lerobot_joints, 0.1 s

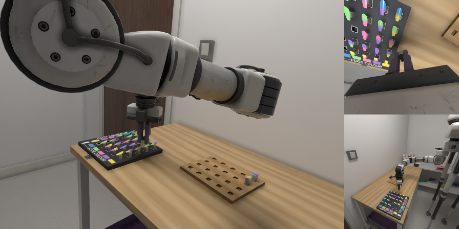R joints 13 79 -95 112 -102 91 63, 565 314 84, 0 -1 -100, 59 -81 1, 12. Torso joints 687. Base. Camera 163 -272 382, 64 72 -27, 76 -64 9
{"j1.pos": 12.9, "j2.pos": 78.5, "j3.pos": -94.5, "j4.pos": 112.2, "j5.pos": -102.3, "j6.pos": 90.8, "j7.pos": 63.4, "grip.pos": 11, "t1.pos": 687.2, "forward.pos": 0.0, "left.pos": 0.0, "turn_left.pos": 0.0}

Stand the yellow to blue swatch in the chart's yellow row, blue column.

{"j1.pos": 2.2, "j2.pos": 77.5, "j3.pos": -92.7, "j4.pos": 106.8, "j5.pos": -103.0, "j6.pos": 91.4, "j7.pos": 78.9, "grip.pos": 8, "t1.pos": 687.2, "forward.pos": -0.1, "left.pos": -0.2, "turn_left.pos": 0.0}
